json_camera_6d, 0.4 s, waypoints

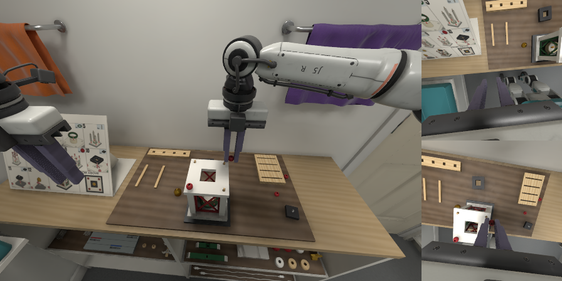R 60 48 433, 1 77 64, 100 4 -6, 17. L -323 83 336, 0 77 64, 100 1 -2, 28. Base. Head 4 40. Camera 1376, 0 -77 -64
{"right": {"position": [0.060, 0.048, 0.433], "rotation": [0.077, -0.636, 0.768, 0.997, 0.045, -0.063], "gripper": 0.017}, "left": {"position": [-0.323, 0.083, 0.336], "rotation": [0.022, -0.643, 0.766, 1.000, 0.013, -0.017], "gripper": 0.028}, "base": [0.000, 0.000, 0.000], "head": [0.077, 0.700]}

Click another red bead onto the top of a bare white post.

{"right": {"position": [0.043, 0.050, 0.444], "rotation": [0.071, -0.642, 0.763, 0.997, 0.043, -0.056], "gripper": 0.007}, "left": {"position": [-0.322, 0.083, 0.336], "rotation": [0.022, -0.642, 0.766, 1.000, 0.012, -0.018], "gripper": 0.028}, "base": [0.000, 0.000, 0.000], "head": [0.078, 0.700]}
